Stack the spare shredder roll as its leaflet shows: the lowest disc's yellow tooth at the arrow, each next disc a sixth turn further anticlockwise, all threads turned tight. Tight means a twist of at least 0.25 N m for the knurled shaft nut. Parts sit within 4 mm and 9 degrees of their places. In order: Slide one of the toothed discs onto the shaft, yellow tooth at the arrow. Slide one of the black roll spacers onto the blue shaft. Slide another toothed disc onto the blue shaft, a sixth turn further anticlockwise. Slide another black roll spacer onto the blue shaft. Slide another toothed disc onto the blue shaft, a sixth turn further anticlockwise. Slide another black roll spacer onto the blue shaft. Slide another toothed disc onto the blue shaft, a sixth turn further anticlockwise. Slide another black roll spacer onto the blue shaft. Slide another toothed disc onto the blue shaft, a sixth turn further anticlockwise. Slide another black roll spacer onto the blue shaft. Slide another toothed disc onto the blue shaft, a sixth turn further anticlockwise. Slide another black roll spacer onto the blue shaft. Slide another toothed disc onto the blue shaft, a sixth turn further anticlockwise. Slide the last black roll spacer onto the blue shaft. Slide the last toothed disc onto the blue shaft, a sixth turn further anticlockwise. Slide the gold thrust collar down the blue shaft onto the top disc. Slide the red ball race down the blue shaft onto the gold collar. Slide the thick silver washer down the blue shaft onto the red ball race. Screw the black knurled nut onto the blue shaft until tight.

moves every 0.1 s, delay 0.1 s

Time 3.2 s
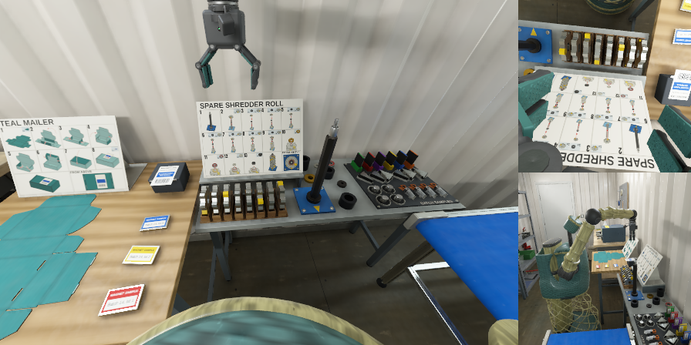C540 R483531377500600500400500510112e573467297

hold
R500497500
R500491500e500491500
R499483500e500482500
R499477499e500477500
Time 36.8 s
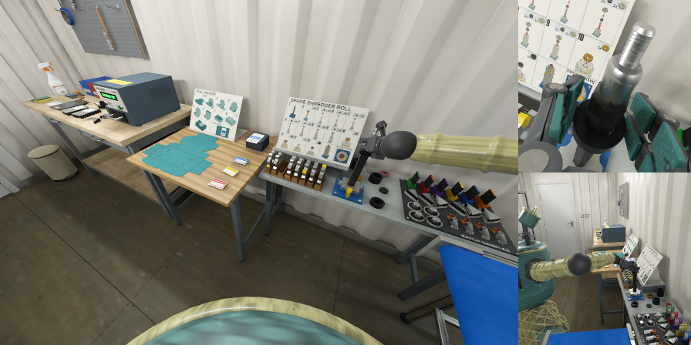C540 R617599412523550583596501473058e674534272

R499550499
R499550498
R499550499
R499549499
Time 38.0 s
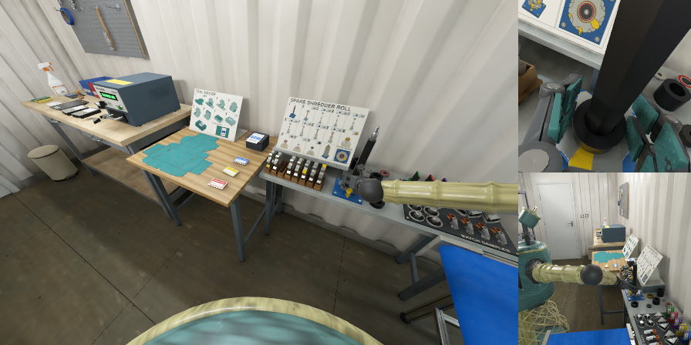C540 R617643412523551583596501473069e674553287

hold
R497494489
R492486479500500500496
R482478469
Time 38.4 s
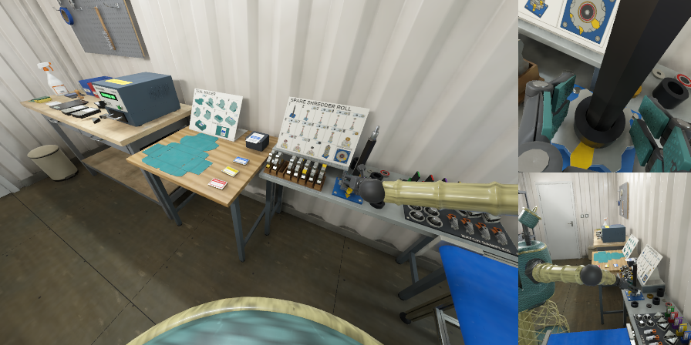C540 R616642409522551583596501473076e674553286

R471475467499501500489
R460478478498502500500
R451483494498503501487
R444491511497503501500
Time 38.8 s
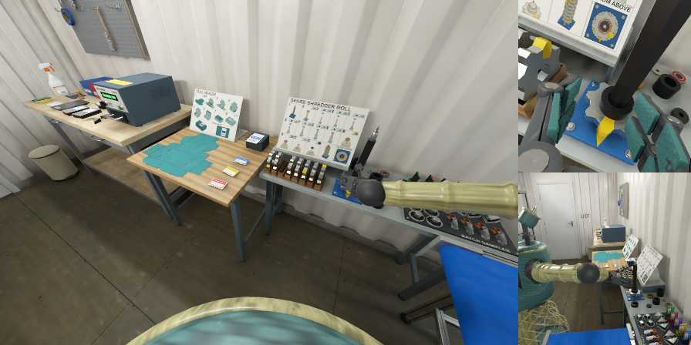C540 R603632398524552582596501472060e675549283

R441497523496503501489
R442500529496503501500
R442501531497503501492
R443501530497503501500
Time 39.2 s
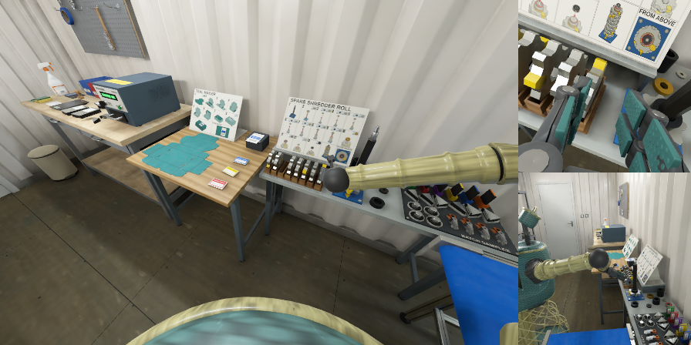C540 R579631407527557578594501467038e658540308

R443501530497503501495
R442501531497503502500
R442501531497503502500
R443501531497503501500
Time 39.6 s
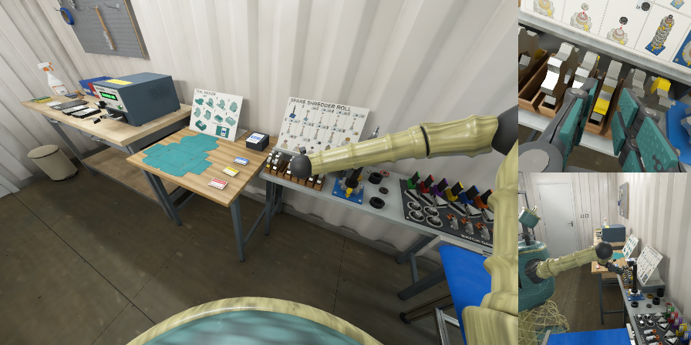C540 R554632421529561574593501462029e634538330

R443501530497503501500
R444501530497503501500
R444501530497503501500
R447501529498502502500
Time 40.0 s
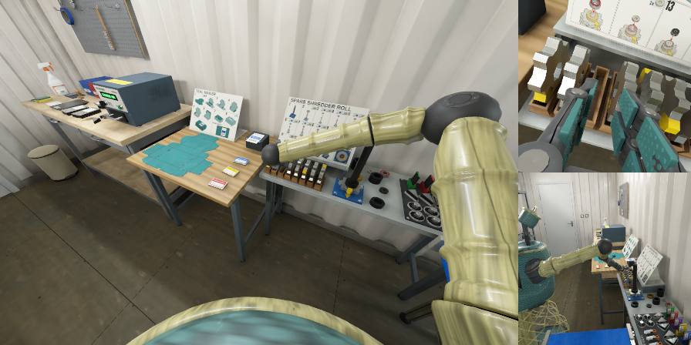C540 R529633434532565569590500457029e610540345

R455502526498502502500
R472504521
R488508516499501500500
R498506509
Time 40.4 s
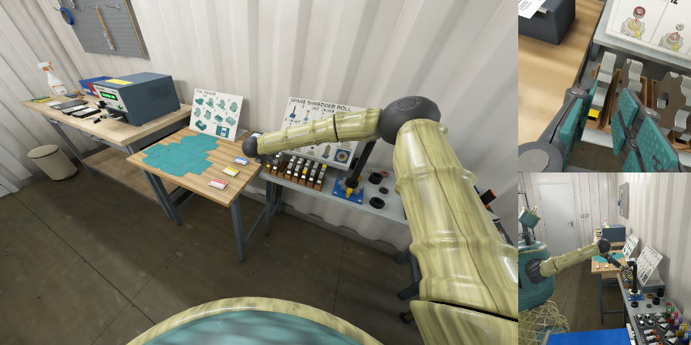C540 R513634444533568566589500454029e591545353

hold
R501499500
hold
hold
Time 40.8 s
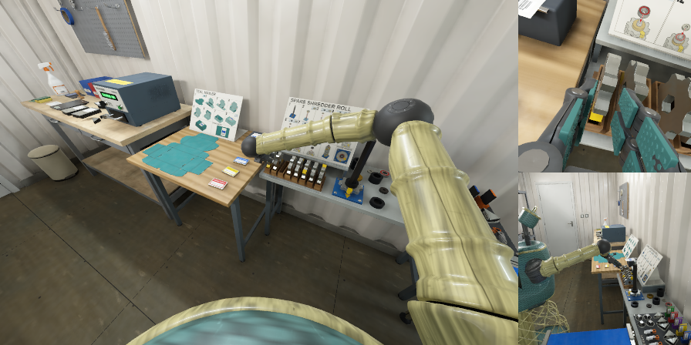C540 R513635445534568565589500454029e589546354

hold
R502504504
R504508508
R505511511
R505510510501500500500
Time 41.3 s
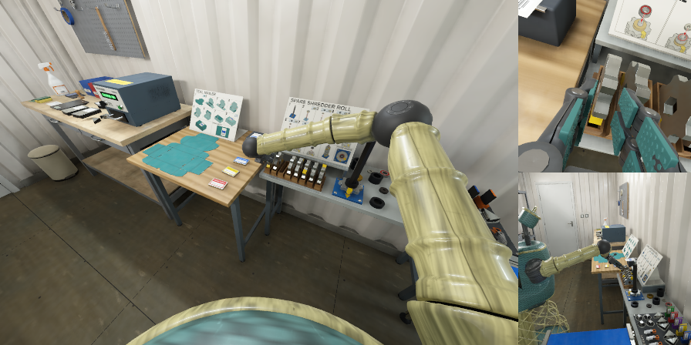C540 R514637447534568565589500454029e589548355

R504506506
R501502502500500500471
R500500501
hold
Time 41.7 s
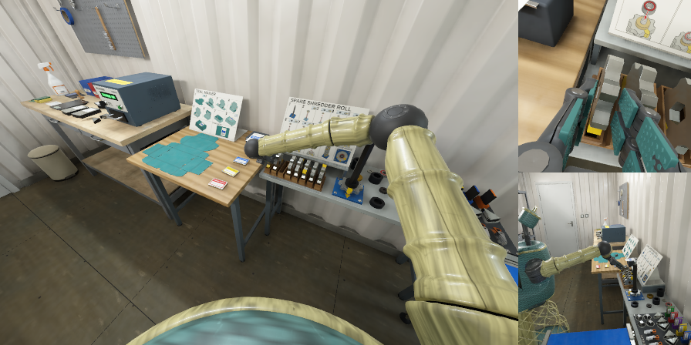C540 R515640450534568566589500454028e589550355

R500501500
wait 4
R500489500
R501475500
R501452500
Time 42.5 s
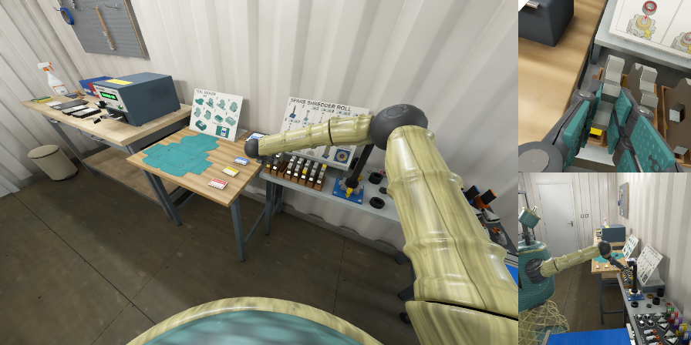C540 R515640450533568565589500454018e589550355

R502435497503499498500
R507430494503497496500
R513433492502495493500
R521436490502492490500
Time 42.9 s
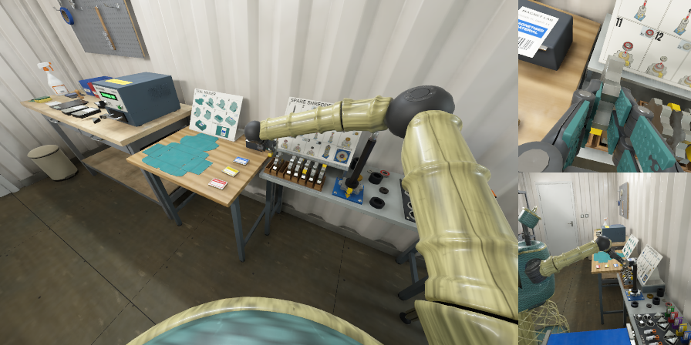C540 R517617449533568566590499456018e593537350

R527438486502490487500
R534442482502488484500
R539447479501487482500
R542452478501487481500
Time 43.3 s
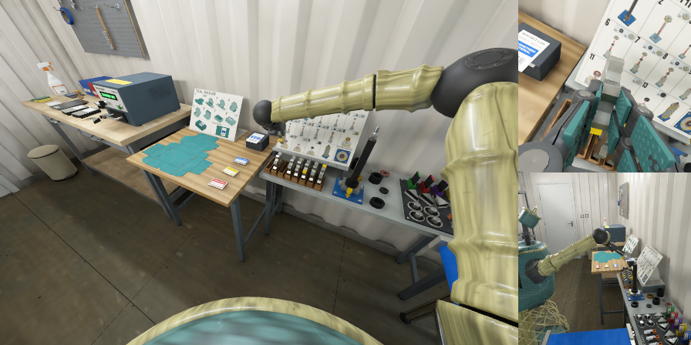C540 R528592444534561571594483469018e604520339

R544453477502487480500
R546457475501488479500
R548461474501490477500
R550467473501491476500
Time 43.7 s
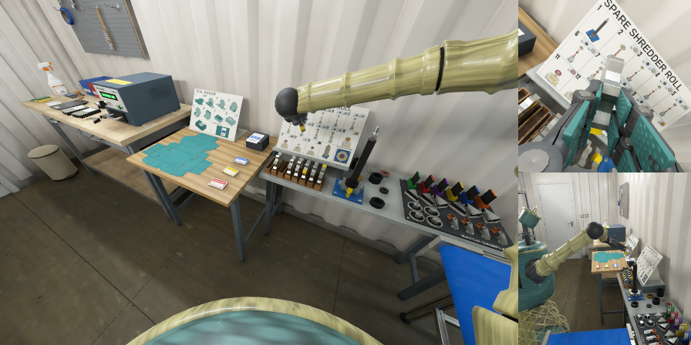C540 R547574434535551579589457488018e619506322

R552472471501493475500
R555478469500496473500
R556483467500497473500
R555489467501499473500
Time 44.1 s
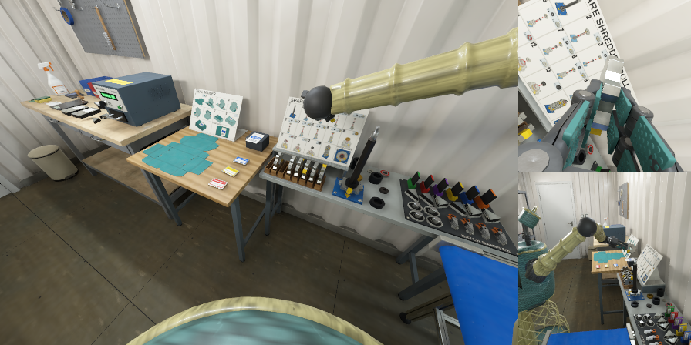C540 R570563423542537583569427497018e631497303

R556493467502500472500
R556496468501500472500
R554498469501500474500
R544504474501500476500
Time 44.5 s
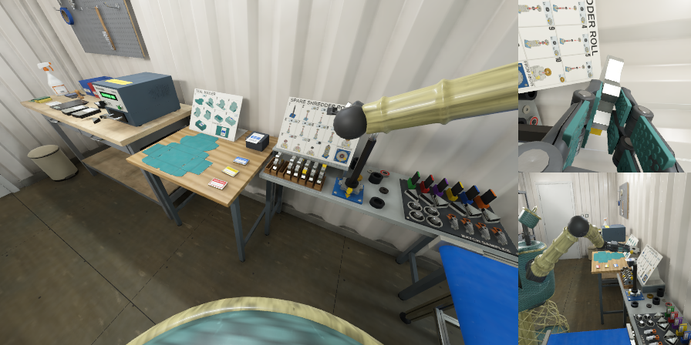C540 R594560409551517584535406498018e641494286

R532511481501501479500
R518518489501501483500
R508520495501500487500
R502513498501500492500
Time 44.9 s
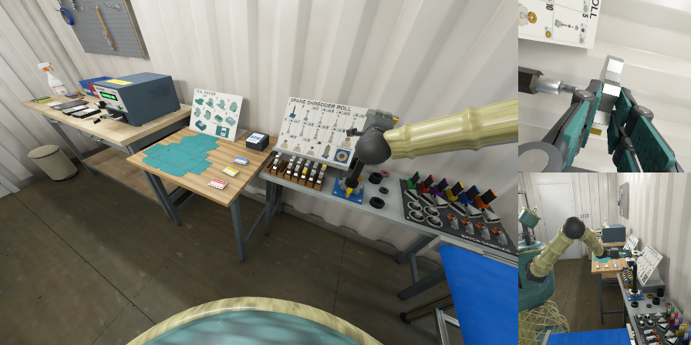C540 R609566401553501585506400498018e645494281

hold
hold
hold
R498509499503499498500
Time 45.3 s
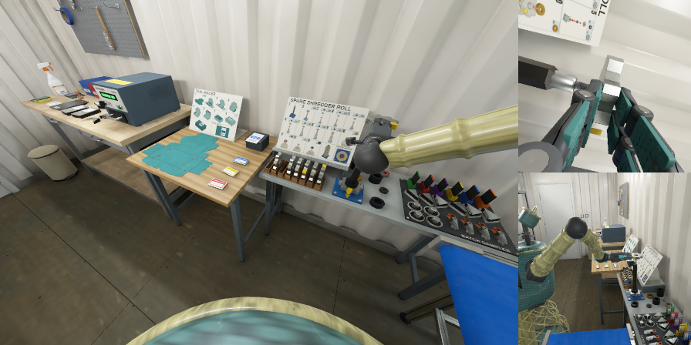C540 R610570400553499585500400498018e644495284

R498521499
R499530500502499498500
R499530500502499498500
R499525499503499498500
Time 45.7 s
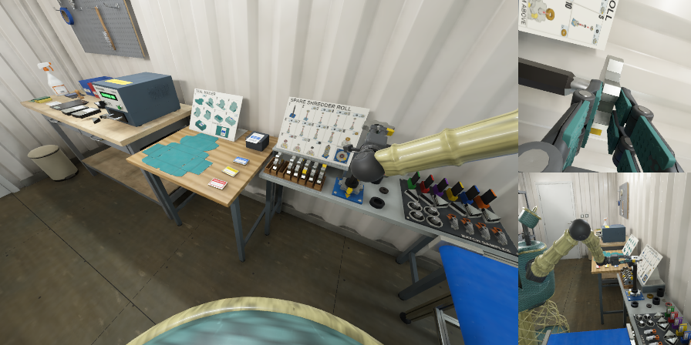C540 R610578400552497585499400497018e644499289

R499518499
R499514499
R499516499
R499527500
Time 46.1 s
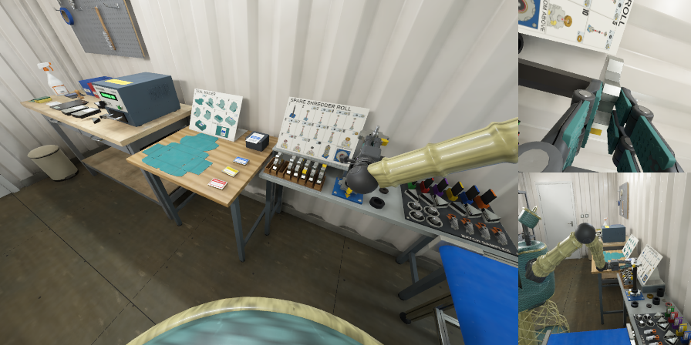C540 R610588400551496586498400496018e644504296

R499539500502500499500
R499549499
R499552500
R499553500
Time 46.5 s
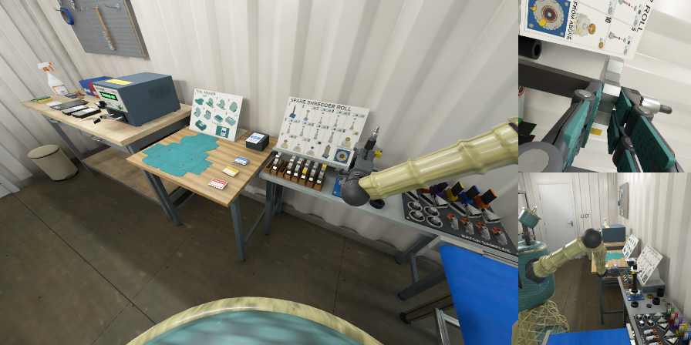C540 R610604400552495585498400495018e643514307

R499553499
R500552499
R499551499
R499541499
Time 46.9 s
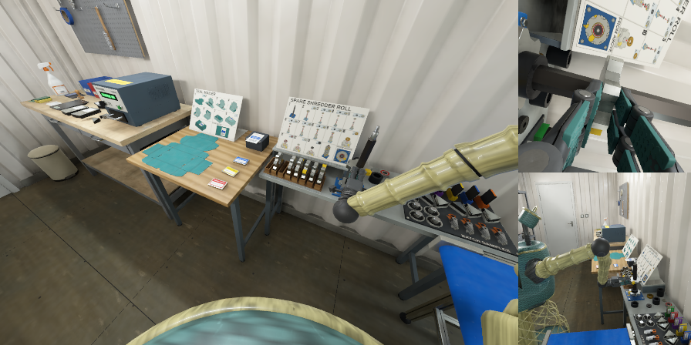C540 R610628400551495586498400495018e641531321

R500530499500500500500
R499519499499500501500
R499511499498500501500
R500504499499500500500
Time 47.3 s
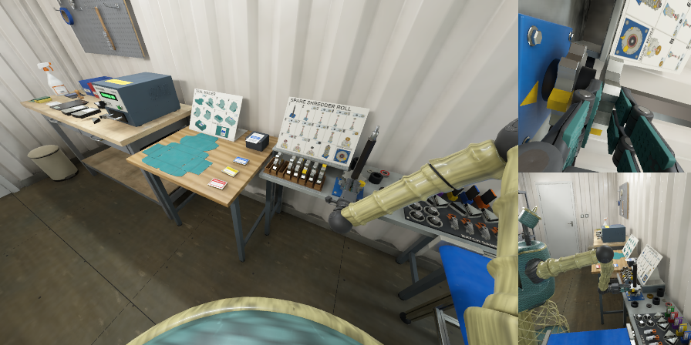C540 R610644400552498586500400497018e639543327

R500501499499500500510
R499501499499500501508
hold
hold
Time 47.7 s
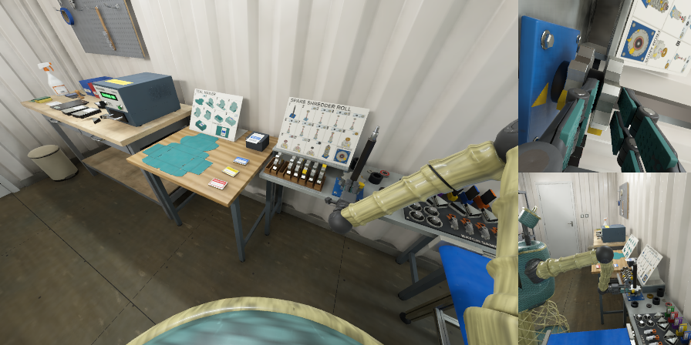C540 R610645400551500586501400500027e640543328

hold
hold
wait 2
R493499489
R487499479500500500504
